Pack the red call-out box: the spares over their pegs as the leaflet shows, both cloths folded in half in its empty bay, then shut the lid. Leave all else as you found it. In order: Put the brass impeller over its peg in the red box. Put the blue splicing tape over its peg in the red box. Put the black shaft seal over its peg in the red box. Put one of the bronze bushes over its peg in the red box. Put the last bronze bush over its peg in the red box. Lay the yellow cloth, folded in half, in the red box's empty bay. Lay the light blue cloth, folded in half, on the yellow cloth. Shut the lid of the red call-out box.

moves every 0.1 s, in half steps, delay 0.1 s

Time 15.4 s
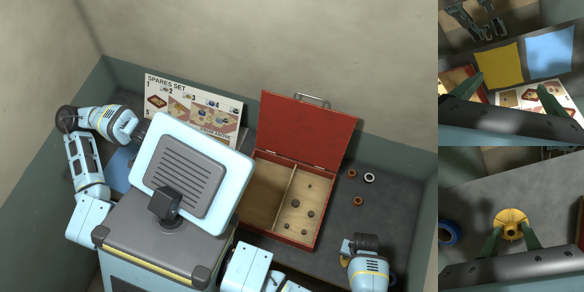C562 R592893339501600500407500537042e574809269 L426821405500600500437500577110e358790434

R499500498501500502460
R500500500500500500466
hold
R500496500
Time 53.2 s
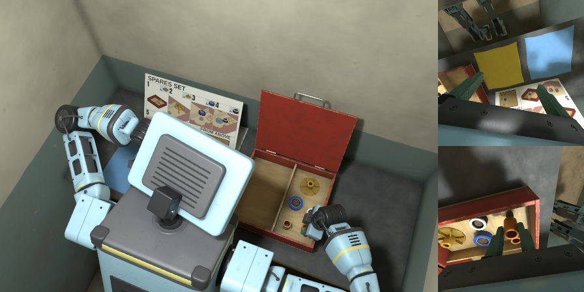C562 R551878363472596510463499407028e580810283 L426821405500600500437500577110e358789434

R500524500
R500522500
R500514500
hold
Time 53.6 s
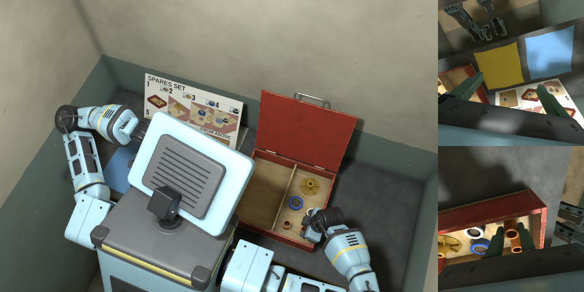C562 R551884363473596510463499407028e580811284 L426821405500600500437500577110e358789434

hold
R500498500501498502510
R500498500501498502509
R500500500500500500500
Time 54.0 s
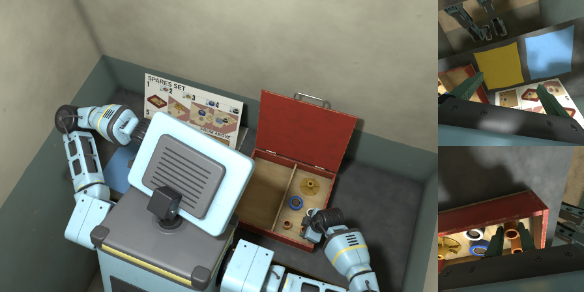C562 R551885363472595511463500407036e580811284 L426821405500600500437500577110e358789434

hold
R500498500 L501504502500502500460
R500480500 L504518509500508500460e496504501
R498458501 L506536520500518500460e487508499
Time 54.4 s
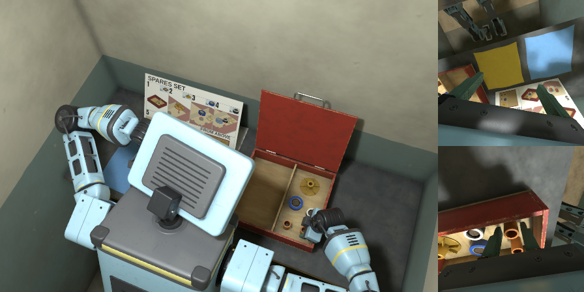C562 R551885363472595511463500407037e580811284 L426821406500600500437500578109e358790434

R489436505502492499500 L509558532500528500460e489526502
R477426508502482499503 L512574540500534500460
R468436514503472498500 L515580545500536500500
R463458517504466499500 L515582545502538499500
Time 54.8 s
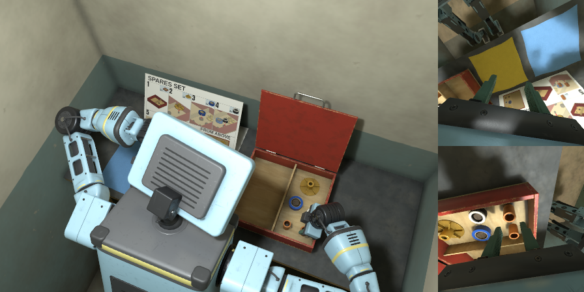C562 R548872364472596510469501405039e580810284 L428833412500600499453500588052e356795434

R462480515504462499500 L513590542502538499500
R465492513506462498500 L511596536502538499500
R468498514505462497500e508498538 L507604526500534500500e497552499
R468500514505462497500 L504608517500530500500
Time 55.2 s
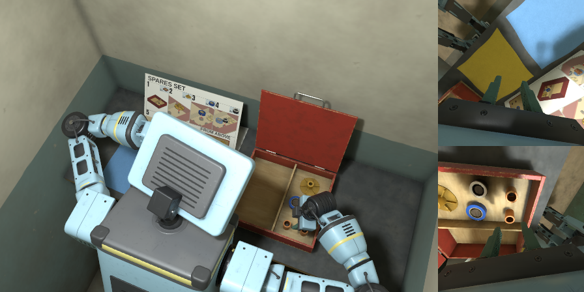C562 R541866367471596506496505400040e582811291 L431852420500600499479501598040e356808436

R468500514506462498500 L499606506502526499500
R467502512504464499500 L497602495502526499500
R468500514506464498500 L493582490502530499500
R468500514506462498500 L492562488502536499500
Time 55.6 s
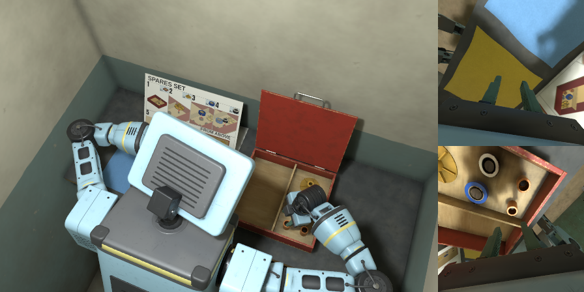C562 R534866370472596501523508403040e584811300 L431875422500600499500501600040e355819434

R468500514506462498500 L492542488500538500500
R468500514505464497500 L492530488500536500500e496506498
R470500512505464497500 L492518488500532500500e497500499
R471500514506464498500e499498546 L493512490500526500500e496500498
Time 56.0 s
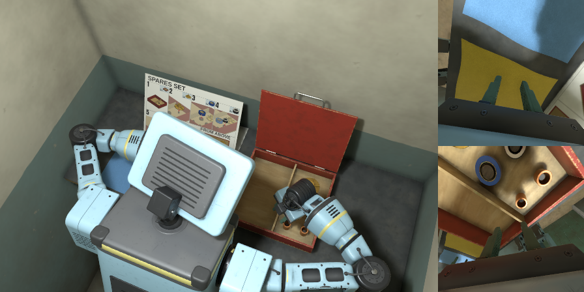C562 R527866373474596498550512414040e584812310 L429885420500600500527500596040e354824433

R469498515506464498500e496496548 L497506495500516500500
R468500514506462498500e494498549
R468502514504462499500
R471500514506464498500
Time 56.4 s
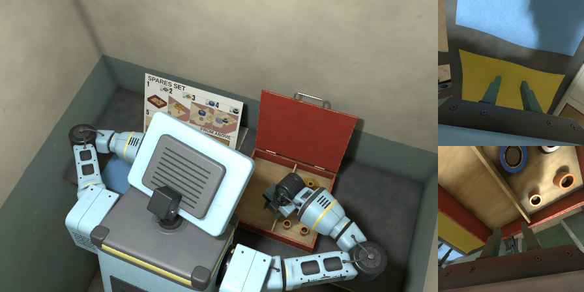C562 R520866376476597495572514432040e584812320 L428887418500600500539500592040e353824433

R470498512505464497500
R468500514505462497500
R469500515506462498500
R469500515506464498500
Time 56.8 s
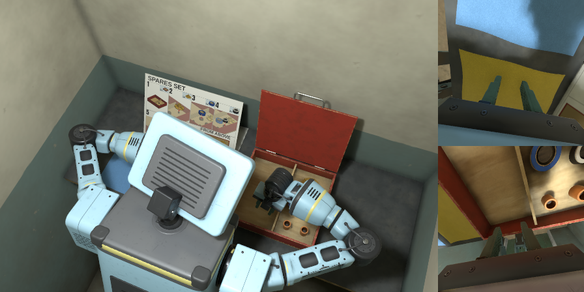C562 R513866379480598492588514455040e581812331 L429887418500600500539500592040e353824433

R471500514506464498500
R469500515506464498500
R469500515506464498500
R468500514505462497500e480494546
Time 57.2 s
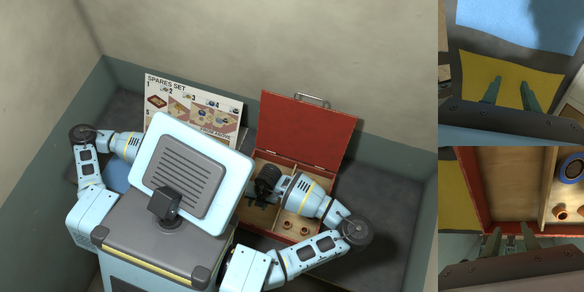C562 R507866382483598491597515481040e578813341 L429887418500600500539500592040e353824433

R470500512505462497500e479492545
R469500515506464498500
R469500515504464499500
R469500515504462499500
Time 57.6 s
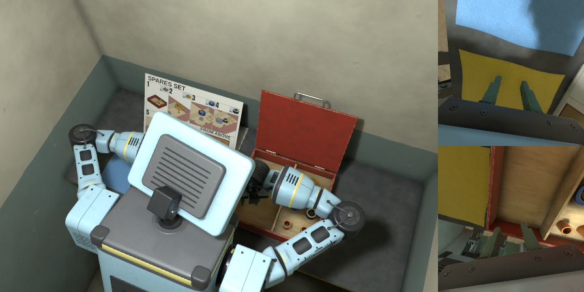C562 R500866385488599491599513509040e573812351 L428887418500600500539500592040e353824433

R469500515506462498500
R469502515506464498500
R469502515505464497500
R471506514505464497500
